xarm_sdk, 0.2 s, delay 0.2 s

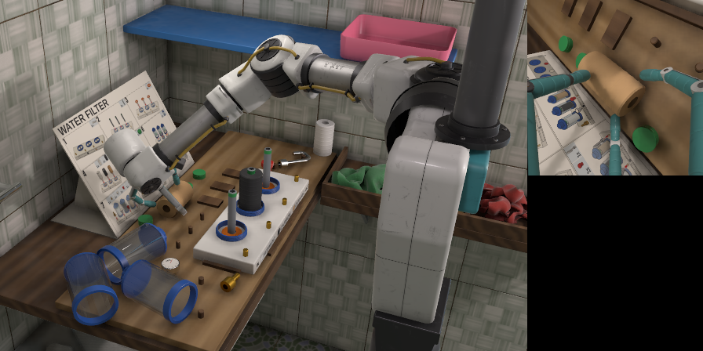R 645 -451 842, 1 -64 -77, -2 77 -64, 78, tips 0 -45 199, 39 22 199, -40 23 199. Base. Camera -23 755 1702, 29 -82 -50, -93 -36 5
arm.set_servo_cartesian([645.4, -451.5, 841.6, -140.0, -0.2, -178.7])
arm.set_gripper_position(380)
arm.move_thumb(0.0, -45.4, 199.3)
arm.move_index(39.3, 22.4, 199.5)
arm.move_middle(-39.8, 23.1, 199.3)
base.move(0.0, 0.0, 0.0)

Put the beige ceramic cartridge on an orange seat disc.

arm.set_servo_cartesian([645.4, -451.7, 841.6, -140.0, -0.1, -178.7])
arm.set_gripper_position(324)
arm.move_thumb(0.0, -45.9, 199.0)
arm.move_index(31.0, 17.7, 199.6)
arm.move_middle(-32.3, 18.3, 199.3)
base.move(0.1, -0.1, 0.0)
